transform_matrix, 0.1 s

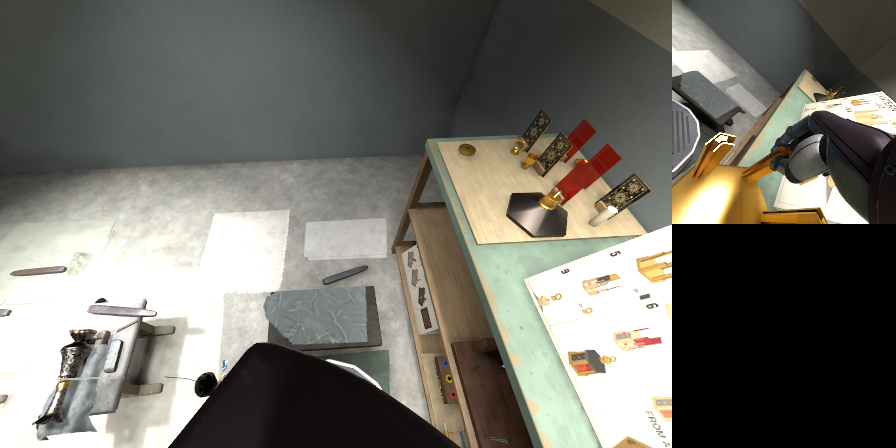R 201 -381 119, 3 3 -100, 78 62 5, 1, tips 14 30 104, 21 44 105, 4 44 104, -8 34 48, -18 34 43. Base. Head 35 56. Camera 107 34 623, 45 32 -83, 57 -82 0
matrix: -0.621 0.783 0.034 0.201 0.784 0.620 0.033 -0.381 0.005 0.048 -0.999 0.119; gripper: 0.001; thumb: 0.014 0.030 0.104; index: 0.021 0.044 0.105; middle: 0.004 0.044 0.104; ring: -0.008 0.034 0.048; little: -0.018 0.034 0.043
base: 0.000 0.000 0.000
head: 0.610 0.984

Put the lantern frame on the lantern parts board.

matrix: -0.621 0.783 0.036 0.203 0.784 0.620 0.034 -0.380 0.004 0.049 -0.999 0.129; gripper: 0.000; thumb: 0.017 0.064 0.083; index: 0.016 0.029 0.096; middle: 0.004 0.029 0.095; ring: -0.008 0.034 0.049
